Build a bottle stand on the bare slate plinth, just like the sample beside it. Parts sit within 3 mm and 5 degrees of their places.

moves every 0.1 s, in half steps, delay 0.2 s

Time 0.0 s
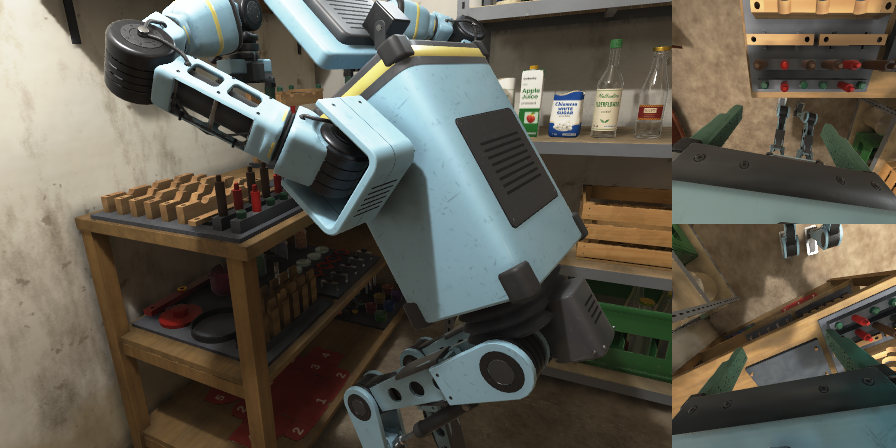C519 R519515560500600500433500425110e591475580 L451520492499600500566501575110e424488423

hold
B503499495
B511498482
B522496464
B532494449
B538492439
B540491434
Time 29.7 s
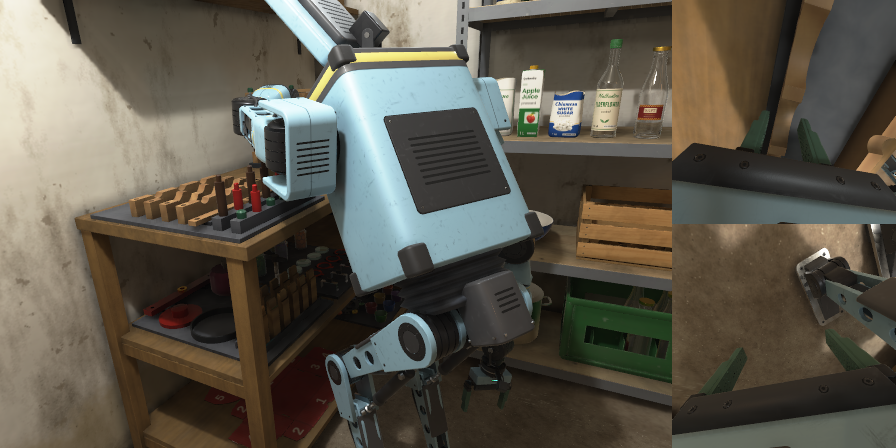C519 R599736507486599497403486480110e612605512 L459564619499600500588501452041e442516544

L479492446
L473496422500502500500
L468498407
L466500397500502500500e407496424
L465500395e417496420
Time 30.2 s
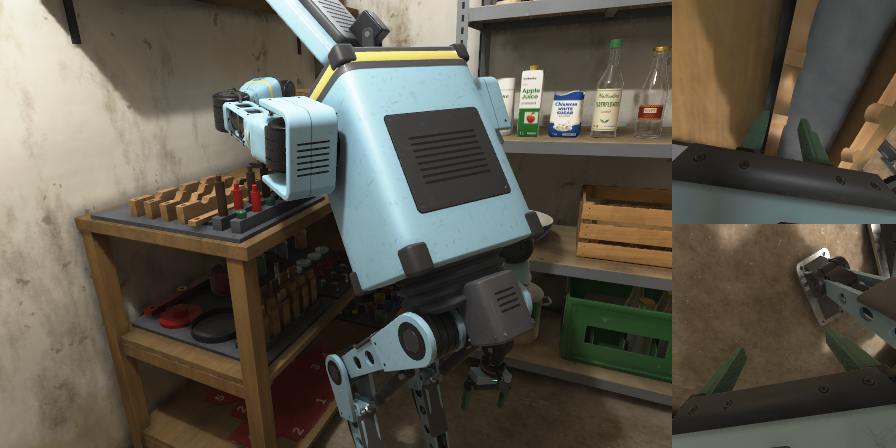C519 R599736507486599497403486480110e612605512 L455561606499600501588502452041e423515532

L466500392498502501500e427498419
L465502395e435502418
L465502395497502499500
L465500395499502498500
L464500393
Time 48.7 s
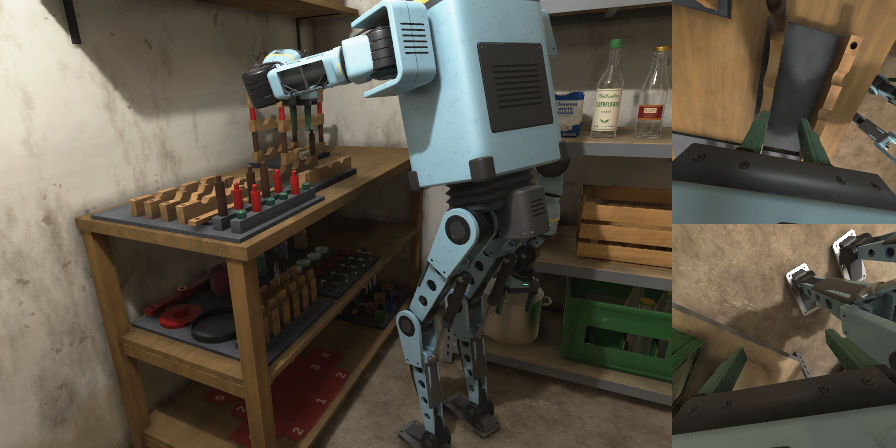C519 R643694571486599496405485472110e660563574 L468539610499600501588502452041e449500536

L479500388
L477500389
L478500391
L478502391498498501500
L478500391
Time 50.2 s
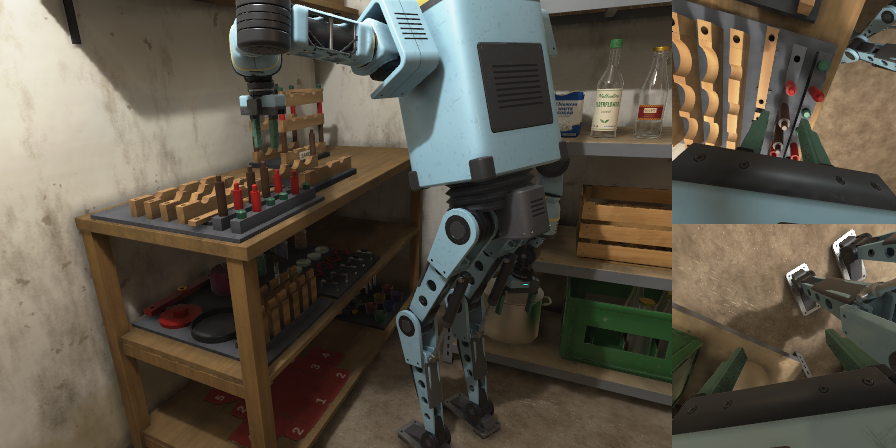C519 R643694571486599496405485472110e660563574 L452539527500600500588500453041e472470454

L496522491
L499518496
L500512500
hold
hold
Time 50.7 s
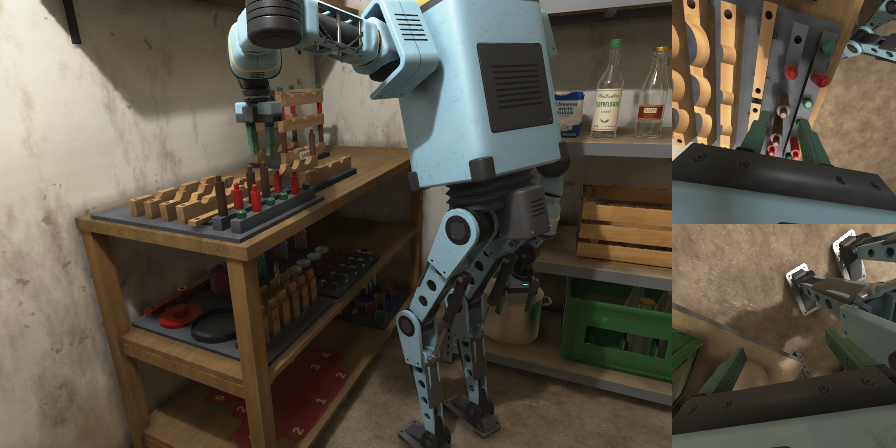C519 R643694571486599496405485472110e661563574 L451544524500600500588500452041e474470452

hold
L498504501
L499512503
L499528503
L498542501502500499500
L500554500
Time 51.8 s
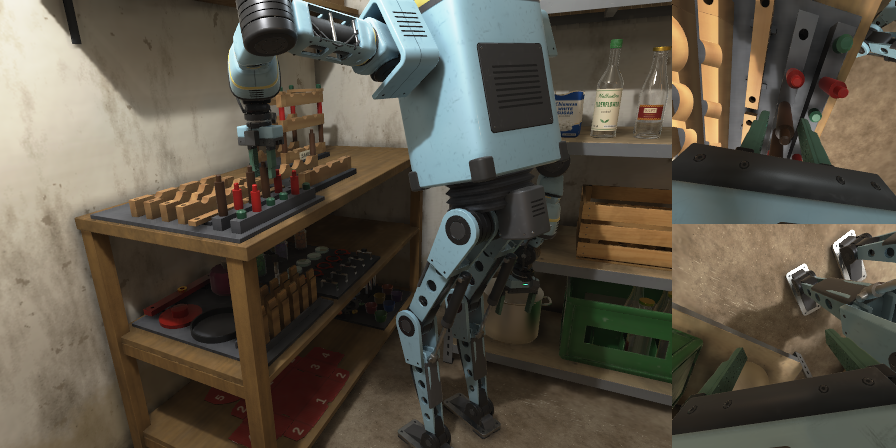C519 R643694571486599496405485472110e661563574 L451561525500600501588500453041e469472456

hold
hold
L500500500500500500460
hold
hold
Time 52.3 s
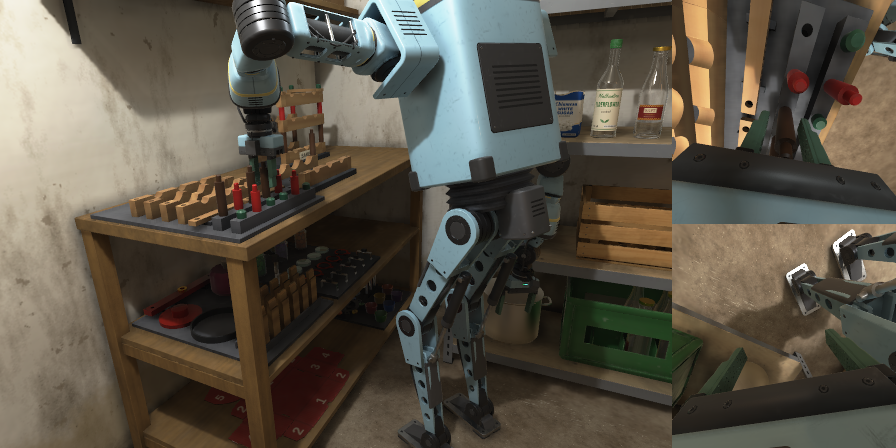C519 R643694571486599496405485472110e661563574 L451563525500600501588500452032e468473457

hold
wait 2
L498494501
L500484500
L500458500
L500434500e521490481
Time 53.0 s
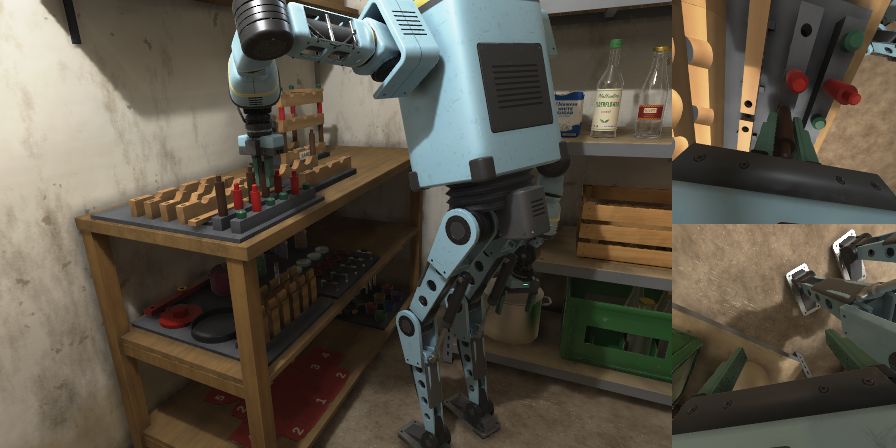C519 R643694571486599496405485472110e661563574 L451562524501600500588499452021e468473457

L500420500
L503420503
L510436515
L515458535
L525480561
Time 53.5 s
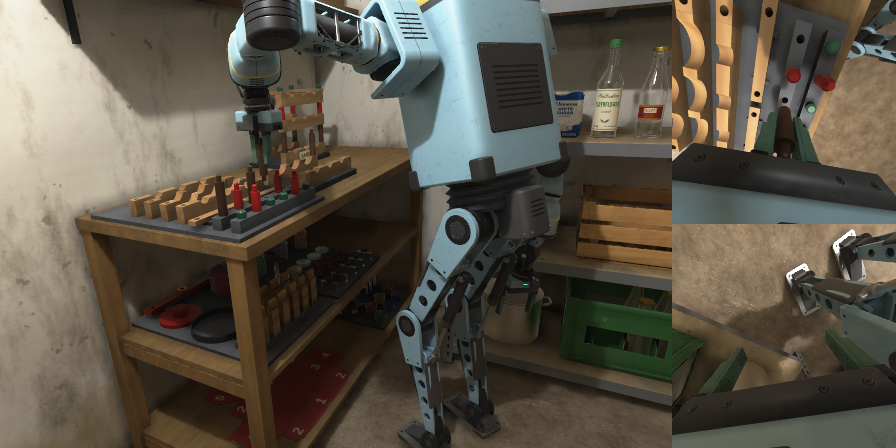C519 R643694571486599496405485472110e660563574 L451544525500600501588500453021e473470453

L535494583
L543502597
L544502601
L546500600
L546500600
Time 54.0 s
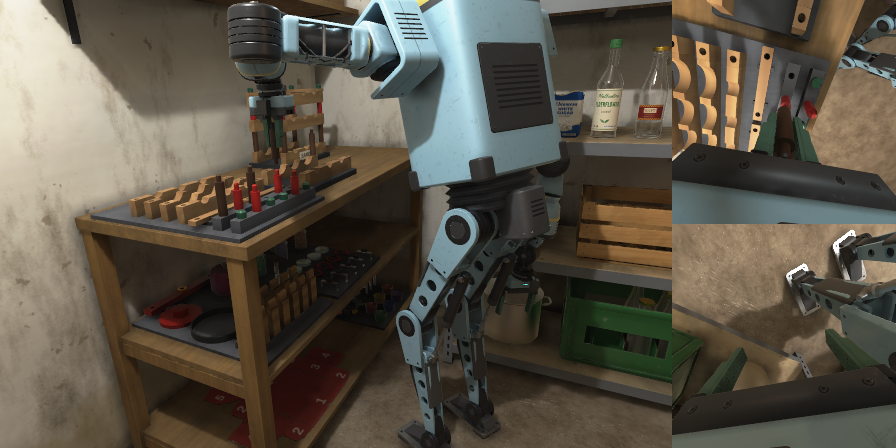C519 R643694571486599496405485472110e660563574 L461540547500600500588500452021e457482470

L546500600e457560623
L549500601e467550628
L549500601e478544630
L550502599e490540628
L550500599e502530625
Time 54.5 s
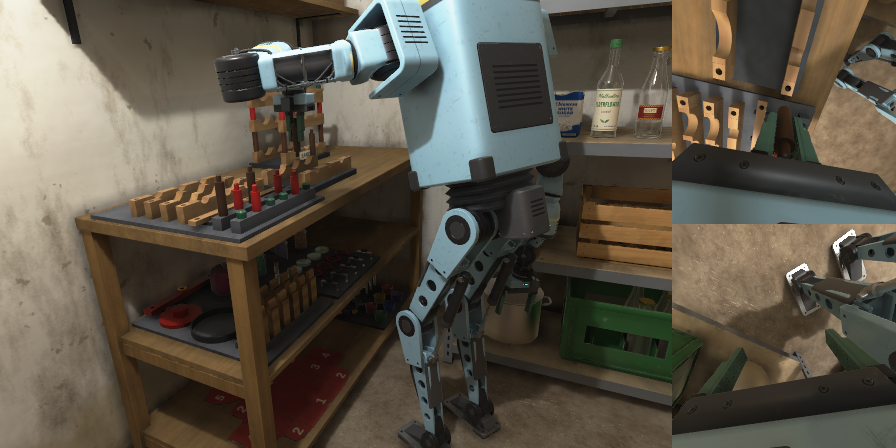C519 R643694571486599496405485472110e661563574 L473540572500600500588500453021e446498503

L552500598e508512619
L552500598e513496615
L551500596e517484609
L553500595e524480604
L553498595e534486601
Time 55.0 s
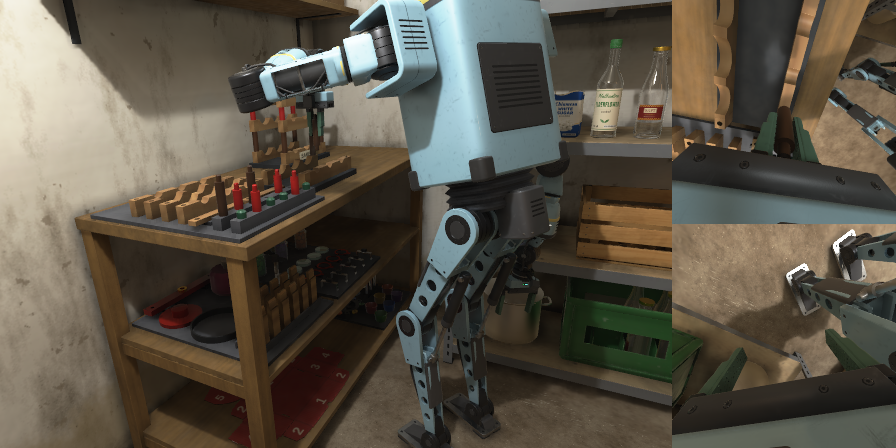C519 R643694571486599496405485472110e661563574 L486540598500600500588500452021e449500535

L552500594
L554500591
L551500583
L543502574
L532510556
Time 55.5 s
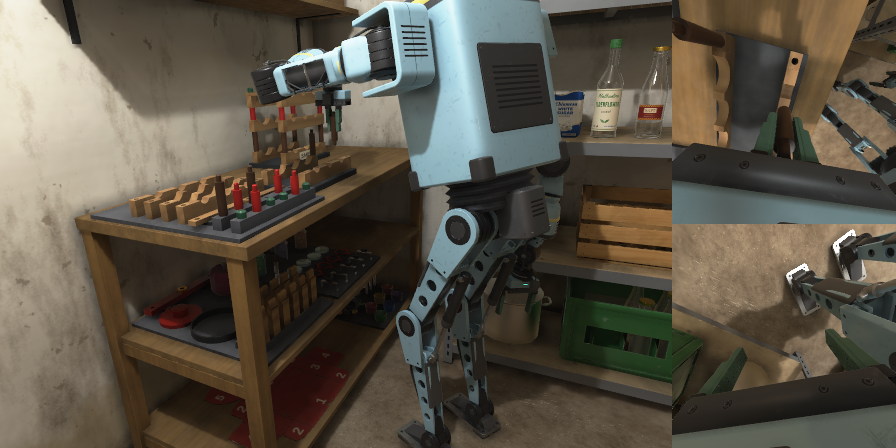C519 R643694571486599496405485472110e661563574 L502540625500600500588500452021e461498561

L523522538
L512536521
L506544511
L501534504
L500520500
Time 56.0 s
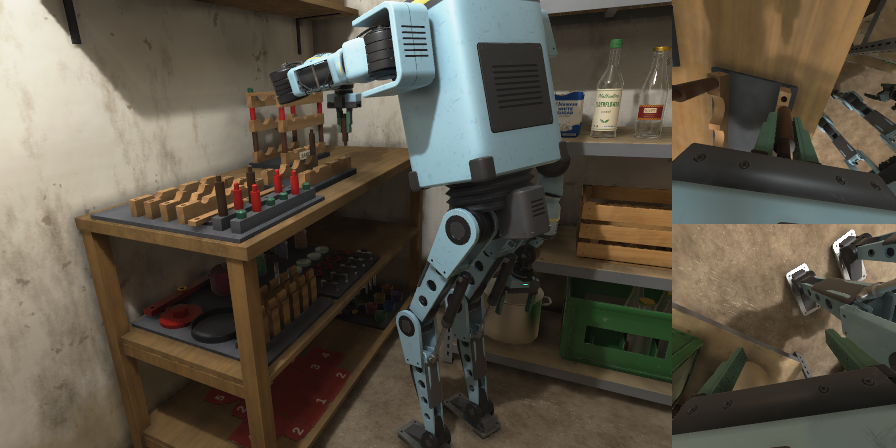C519 R643694571486599496405485472110e661563574 L508547635499600501588501452021e468501568

L500510500
hold
L500502500
hold
hold
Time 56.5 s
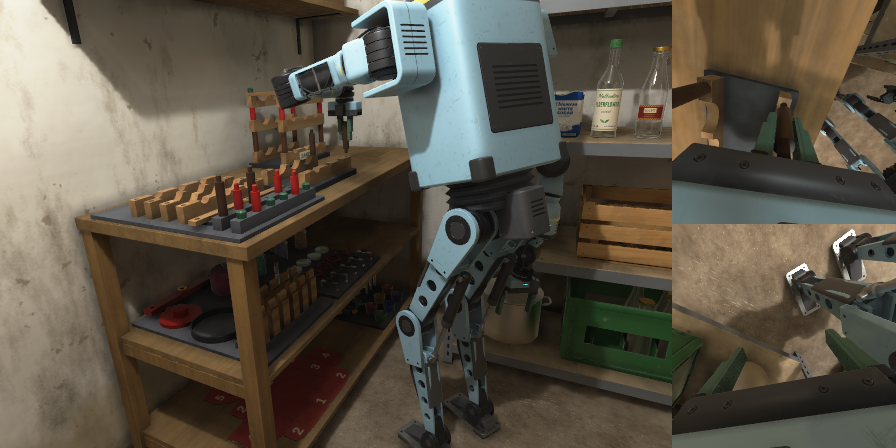C519 R643694571486599496405485472110e661563574 L508550635499600501588501452021e468503568

L500506500
L500514500500502500500
L500514500
L500510500
L500506500
L500506500
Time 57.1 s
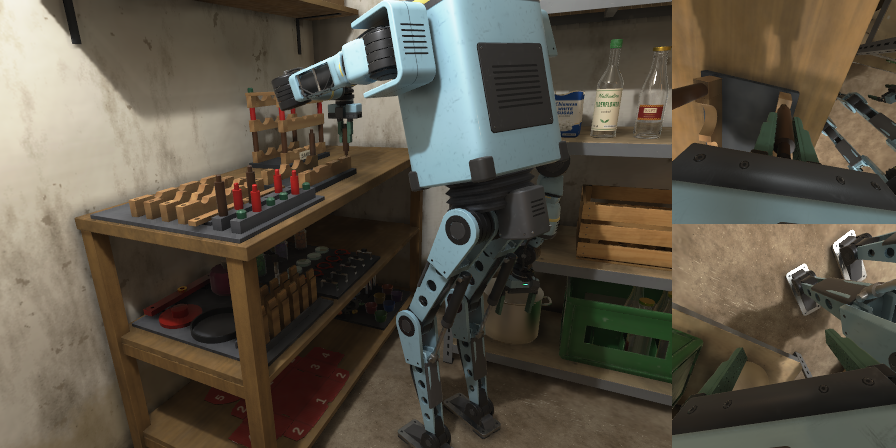C519 R643694571486599496405485472110e661563574 L508552635499600501587501452021e468504568

L500506500
L500506500
L500506500
L500506500
L500508500
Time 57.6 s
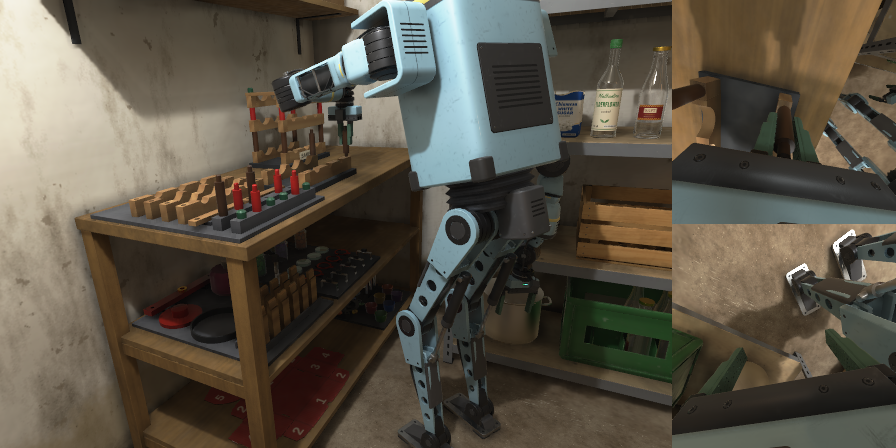C519 R643694571486599496405485472110e661563574 L508554635500600501587501452021e468505568

L500508500
L500510500
L500510500e499498498
L500510500
L500508500
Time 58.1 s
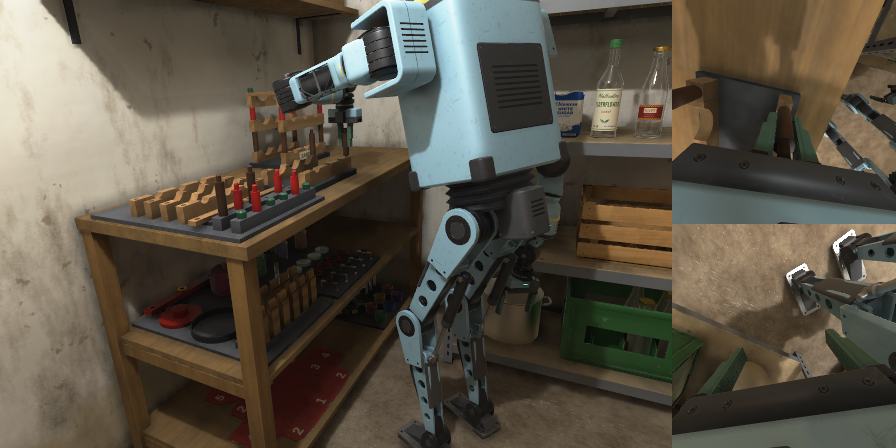C519 R643694571486599496405485472110e661563574 L508557635500600501587501451021e468506568

hold
hold
L500506500500500500520
hold
hold
hold
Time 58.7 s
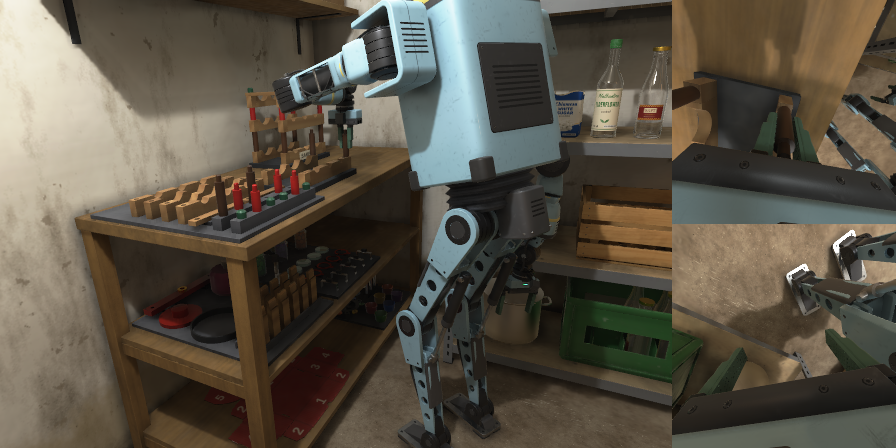C519 R643694571486599496405485472110e660563574 L508558635500600501587501451032e468506567

hold
L499492498
L496480495
L489460483
L480444465
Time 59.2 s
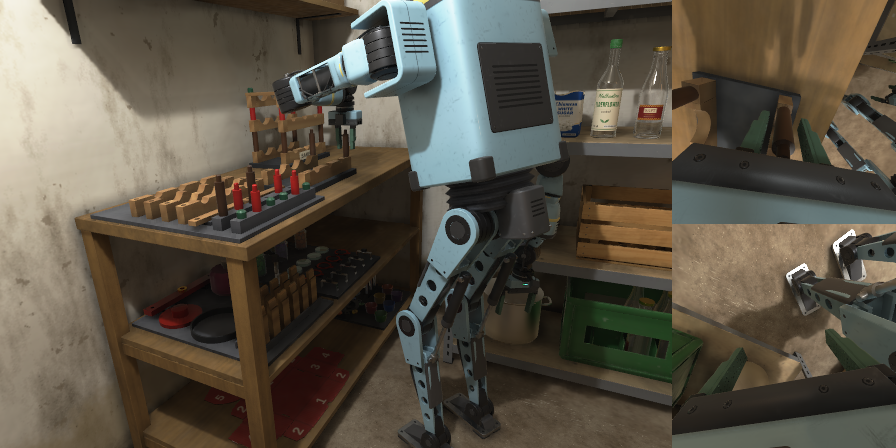C519 R643694571486599496405485472110e660563574 L507556634500600501587501451041e468505567

L465444442
L454456423
L447478411
L446492407e448492406
L447500405e454492400
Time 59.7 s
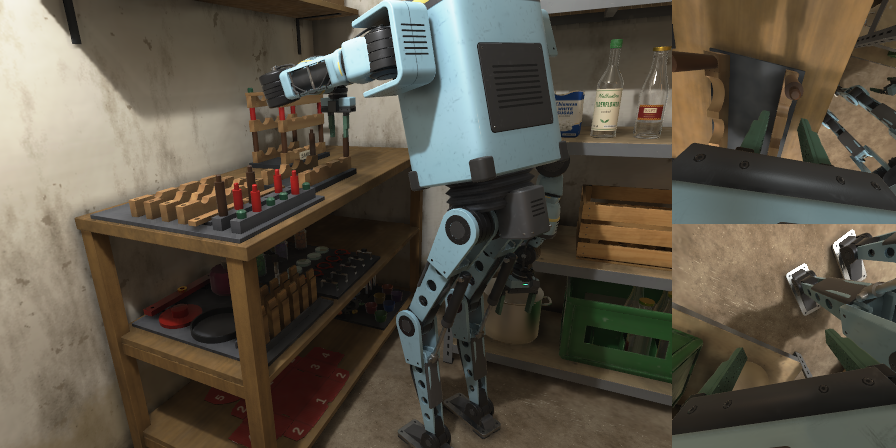C519 R643694571486599496405485472110e660563574 L498544618499600502588501452041e456501553

L447500405
L449500404
L449500404
L449500404
L449500404
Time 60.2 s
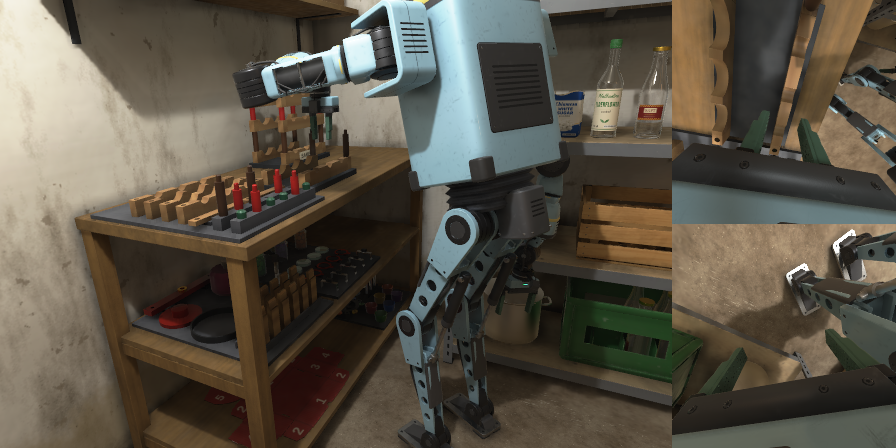C519 R643694571486599496405485472110e660563574 L483544593500600501587501452041e447499524

L451502403
L451500403
L451500403
L451500403
L453500402
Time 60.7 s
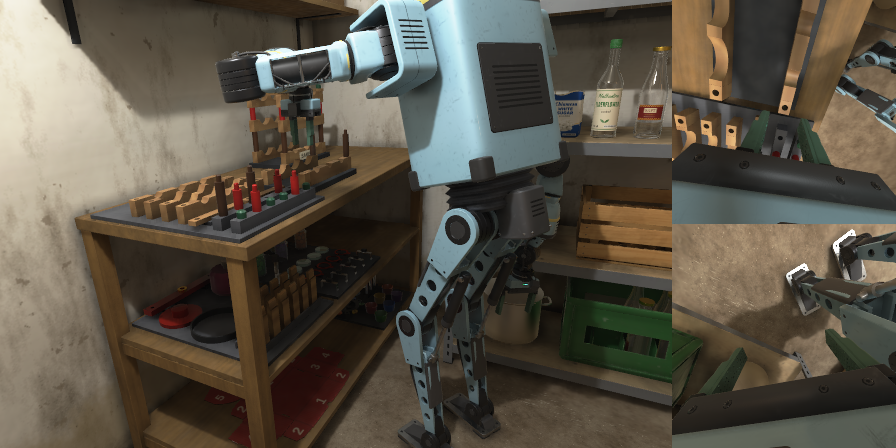C519 R643694571486599496405485472110e660563574 L471544569500600501587500452041e448492491

L452500401
L454500400498498501500
L454500400e564456408
L454500402e567462417
L454500402
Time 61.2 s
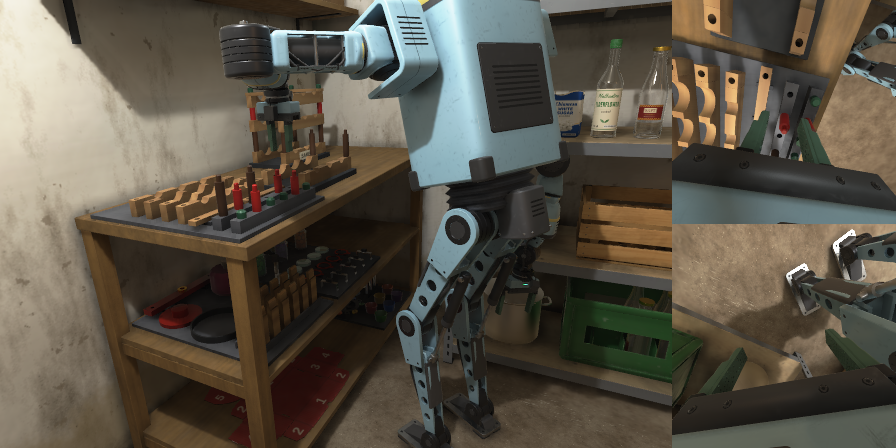C519 R643694571486599496405485472110e661563574 L458544543500600501588500452041e462480463

L458498407
L461500414
L468500433
L477500451
L487500471
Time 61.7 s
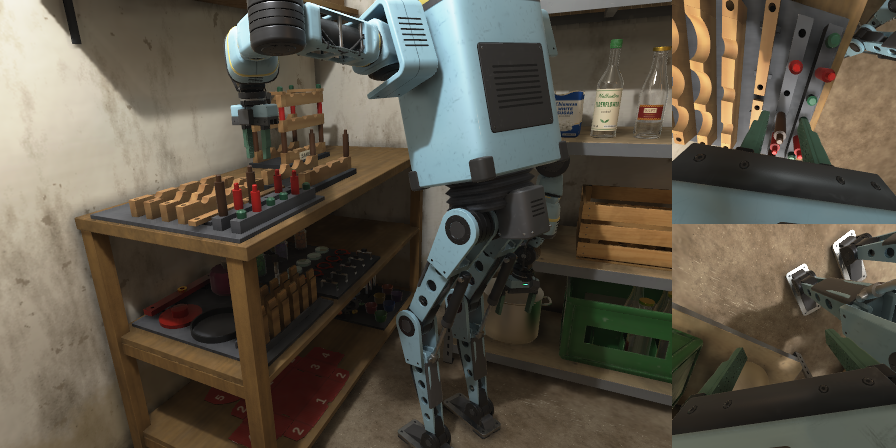C519 R643694571486599496405485472110e660563574 L446544517500600501588500452041e478471448

L494500485
L498500494
hold
L499500498
hold
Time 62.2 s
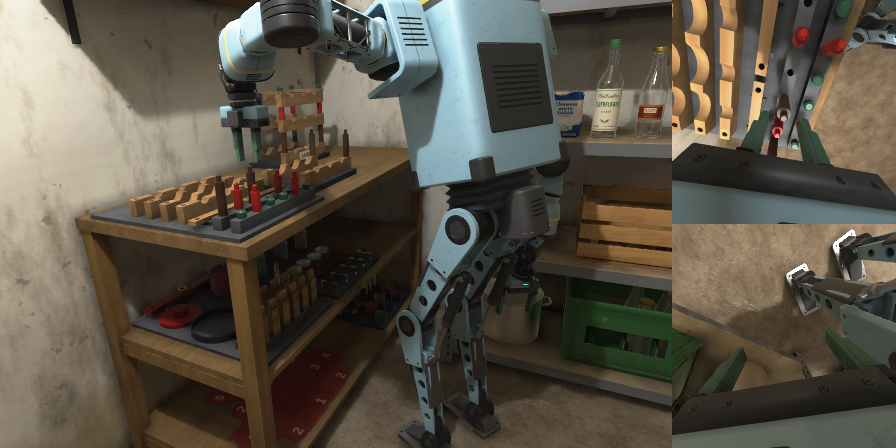C519 R643694571486599496405485472110e660563574 L444544512500600500588500452041e481470446

hold
hold
L498504501
L498510501
L500526500e494510502
L499540498
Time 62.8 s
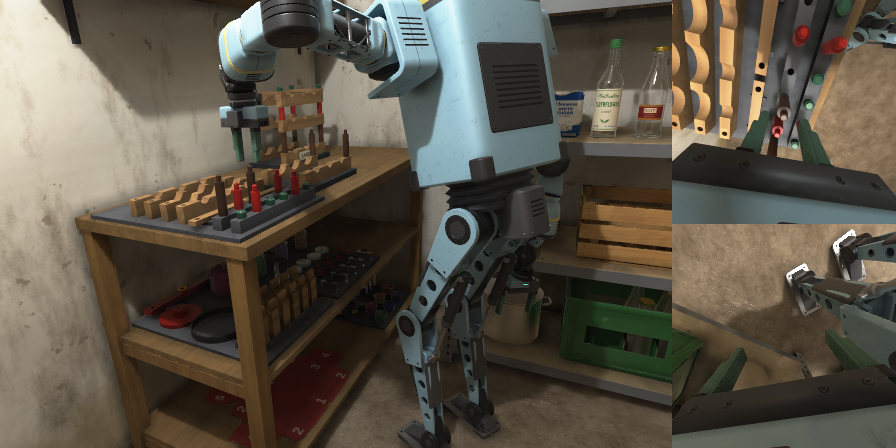C519 R643694571486599496405485472110e660563574 L444545512500600500588500452041e481470446

L498552501
L498558501
L500552500
L502542499
L500528500
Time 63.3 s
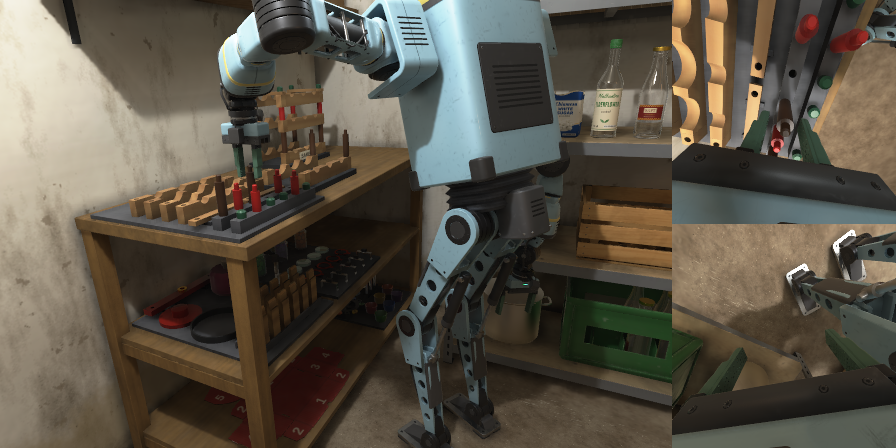C519 R643694571486599496405485472110e660563574 L444558512500600500588500452041e477472449

L500516500
L500508500
hold
hold
L500498500499500498460
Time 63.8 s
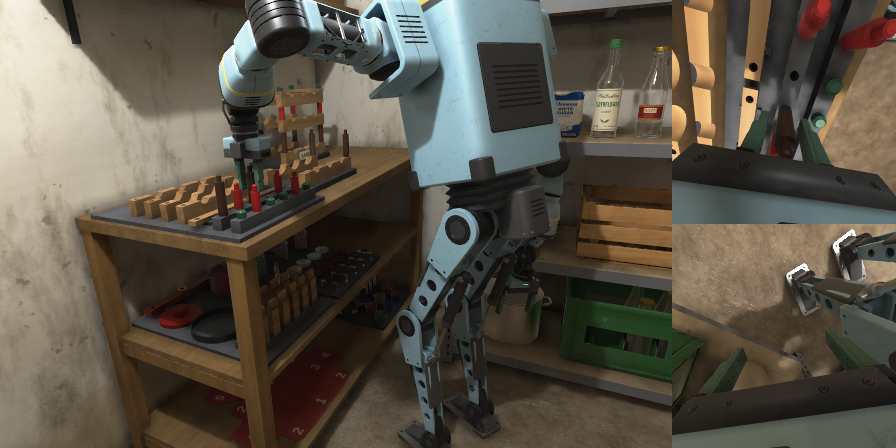C519 R643694571486599496405485472110e660563574 L444563512500600500588500452041e475473450

L500500500
hold
hold
hold
hold
